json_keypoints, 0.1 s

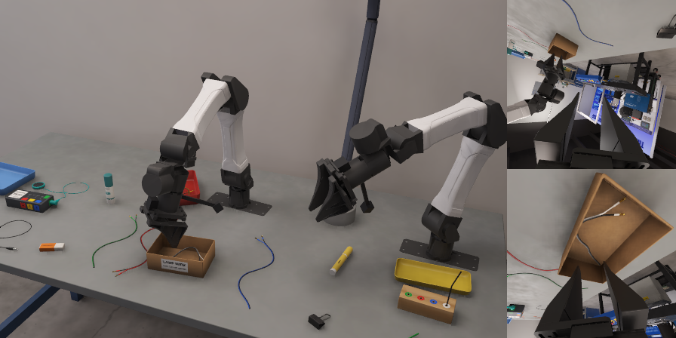R 394 -322 61, 25 -22 -94, 63 77 -1, 40. L 324 34 201, 56 -67 -48, 74 67 -8, 40. Camera 1331 344 830, -81 -38 -45, -43 90 1
{"right": {"points": [363.7, -296.1, 174.1, 375.0, -345.2, 61.2, 412.7, -299.0, 60.6]}, "left": {"points": [255.9, 114.5, 258.5, 345.7, 53.9, 198.6, 301.3, 13.5, 203.3]}}

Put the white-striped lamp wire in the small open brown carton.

{"right": {"points": [349.3, -290.0, 209.5, 353.2, -352.6, 96.8, 413.3, -279.1, 98.0]}, "left": {"points": [256.0, 114.5, 258.5, 345.7, 54.0, 198.5, 301.4, 13.5, 203.3]}}
